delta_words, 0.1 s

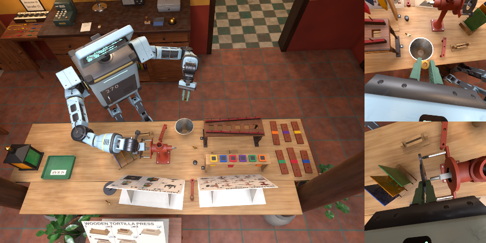R -339 1252 560, 0 94 34, 100 0 0, 6. L -38 1162 875, -18 82 -55, -95 0 31, 19. Base. Camera 1454, -4 86 51, 100 5 0

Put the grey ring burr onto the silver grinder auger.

R right 5 close 6 L right 0 close 19 B500500500
